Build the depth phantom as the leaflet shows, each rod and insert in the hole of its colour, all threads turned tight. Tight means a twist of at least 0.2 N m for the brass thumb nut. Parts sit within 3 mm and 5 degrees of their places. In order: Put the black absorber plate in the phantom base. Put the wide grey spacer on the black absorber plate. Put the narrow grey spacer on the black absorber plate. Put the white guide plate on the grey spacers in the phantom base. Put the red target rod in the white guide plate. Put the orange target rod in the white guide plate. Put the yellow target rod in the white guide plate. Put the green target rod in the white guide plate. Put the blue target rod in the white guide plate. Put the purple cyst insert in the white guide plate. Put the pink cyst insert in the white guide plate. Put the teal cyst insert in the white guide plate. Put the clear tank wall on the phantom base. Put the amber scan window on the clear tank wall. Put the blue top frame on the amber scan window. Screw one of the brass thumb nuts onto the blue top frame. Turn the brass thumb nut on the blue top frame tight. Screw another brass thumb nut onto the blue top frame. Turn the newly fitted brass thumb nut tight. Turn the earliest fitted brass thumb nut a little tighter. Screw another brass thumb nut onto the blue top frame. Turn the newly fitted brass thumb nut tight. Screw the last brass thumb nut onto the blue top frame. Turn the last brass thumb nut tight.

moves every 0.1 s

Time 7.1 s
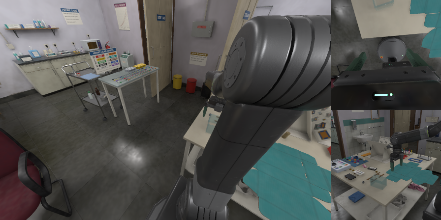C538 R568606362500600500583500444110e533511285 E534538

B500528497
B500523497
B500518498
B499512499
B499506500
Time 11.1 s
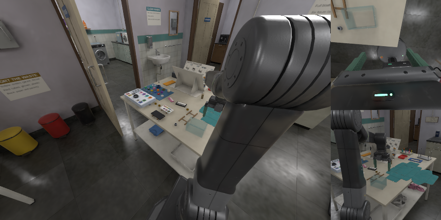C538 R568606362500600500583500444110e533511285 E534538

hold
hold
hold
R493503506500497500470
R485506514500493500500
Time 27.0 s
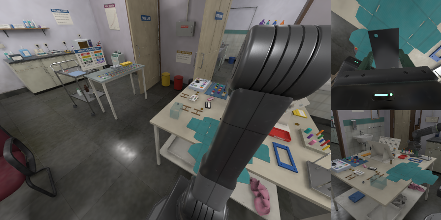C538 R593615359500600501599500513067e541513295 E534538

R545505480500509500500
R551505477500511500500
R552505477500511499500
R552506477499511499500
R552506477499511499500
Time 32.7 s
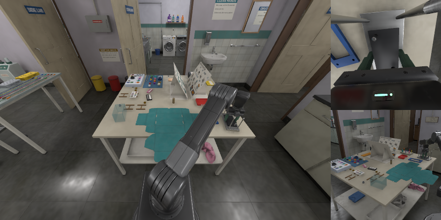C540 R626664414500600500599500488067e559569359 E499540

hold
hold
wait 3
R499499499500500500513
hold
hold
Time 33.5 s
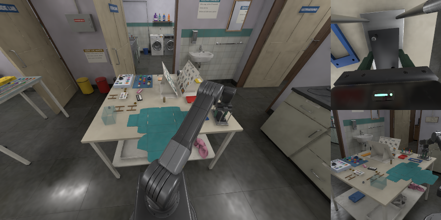C540 R615663421500600500600500494067e552569363 E496540

hold
hold
hold
hold
R499493499
R499484499
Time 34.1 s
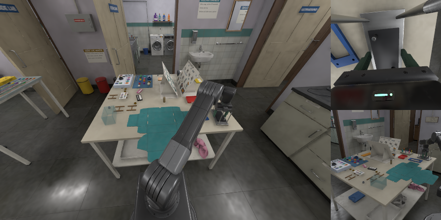C540 R615663421500600500600500494080e551569363 E496540

R495470498
R488457496500498500500
R476455493500495500500
R462465489500492500500
R452476487500490500500
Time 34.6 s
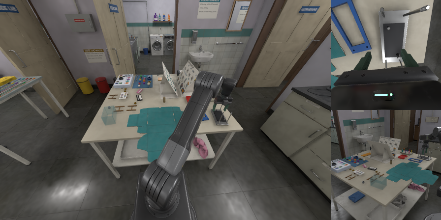C540 R605645418500600500600500500080e543553357 E496540

R448482485500489500500
R447485485500489501500
R446486485500489501500
R446486485499489500500
R447485485499489500500
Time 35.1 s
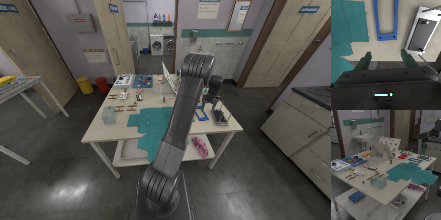C540 R578636411500600500598500521080e526535347 E496540

R447485485500489500500
R447486485500490501500
R446486484500490501500
R447486485500489500500
R447486485500489500500
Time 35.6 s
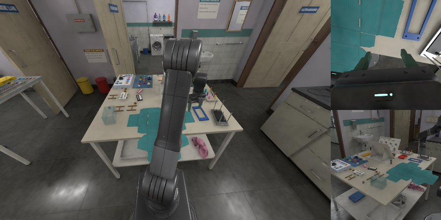C540 R550629404500600501592499540080e510523334 E496540

R447486485499489501500
R447486485499489501500
R447486485500489500500
R447485485500489500500
R447485485500489501500
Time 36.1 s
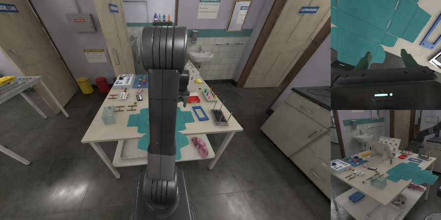C540 R521622397501600500582499558080e498515321 E496540

R447486485500489501500
R447486485500489501500
R450487486500490500500
R454488488500491500500
R464491490499493501500
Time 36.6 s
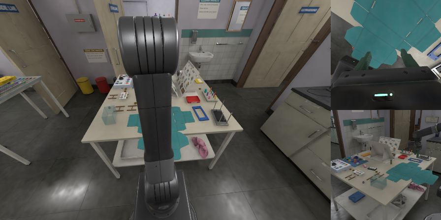C540 R494615390501600501569499572080e491512308 E496540

R476493493499495501500
R488496497500497501500
hold
hold
hold
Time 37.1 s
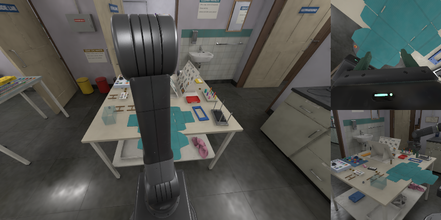C540 R488613388500600500565500576080e490512306 E496540

hold
hold
R501501500
hold
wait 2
B500501500
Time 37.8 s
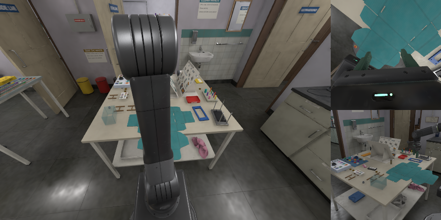C540 R488614388500600500565500576080e490512306 E496540

B501507500
B502519501
B503532502
B504544502
B505553503
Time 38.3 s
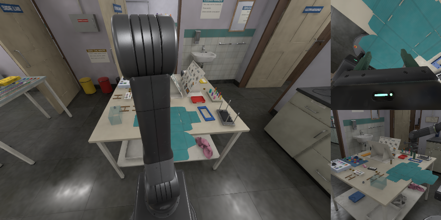C540 R488614388500600500565500576080e492512306 E496540

B505559503
B505563503
B506565503
B506563503
B505558503
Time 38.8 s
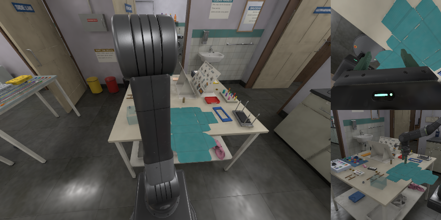C540 R488614388500600500565500576080e490512306 E496540

B504551503
B504541502
B503530502
B502518501
hold
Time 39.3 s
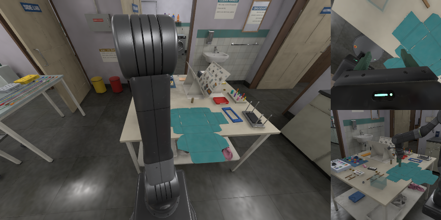C540 R489614388500600500565500576080e491512306 E496540

hold
hold
hold
hold
hold
hold
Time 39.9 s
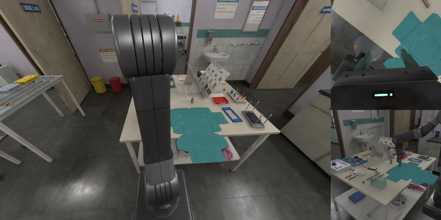C540 R488614388500600500565500576080e490512306 E496540

R495503507500499500460
R488506516500499500460
R478511528500498500460
R471515536500497500500
R468517541500496500468
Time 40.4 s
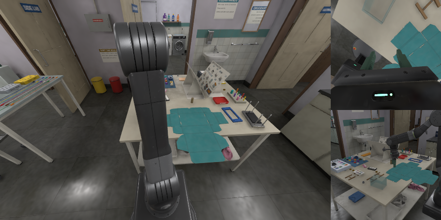C540 R480618399500600499563500578046e485515318 E496540

R467517542501496500500
R467517542501497500500
R467517542501497501500
R468517543501496501500
R468517542500496500500
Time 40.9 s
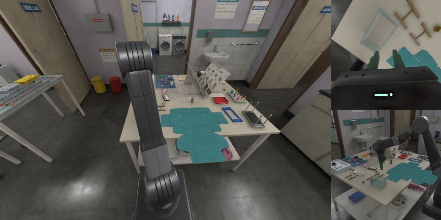C540 R462628422500600500558500582036e475527340 E496540

R467517542500497500500
R468516542501497501500
R468516542501496501500
R468517541501496500500
R469521540501496500500
